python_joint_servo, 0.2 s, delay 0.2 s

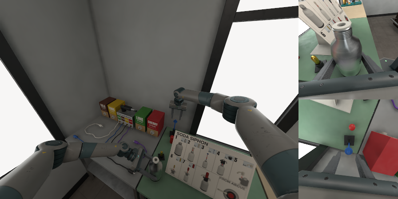R joints 91 25 -104 57 -91 73 -125, 818 -271 215, 16 -7 -99, 38 92 0, 55. L joints 64 28 -107 87 -37 33 -96, 488 -65 59, -27 -82 -50, -95 31 0, 85. Torso joints 824. Base. Camera 149 -5 776, 87 -4 -49, -5 -100 0
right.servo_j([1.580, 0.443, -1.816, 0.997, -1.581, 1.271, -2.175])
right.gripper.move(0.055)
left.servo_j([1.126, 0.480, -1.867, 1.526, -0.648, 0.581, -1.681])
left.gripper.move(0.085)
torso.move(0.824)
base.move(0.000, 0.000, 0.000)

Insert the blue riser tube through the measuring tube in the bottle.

right.servo_j([1.563, 0.441, -1.819, 0.996, -1.588, 1.256, -2.170])
right.gripper.move(0.048)
left.servo_j([1.127, 0.481, -1.868, 1.529, -0.650, 0.580, -1.682])
left.gripper.move(0.074)
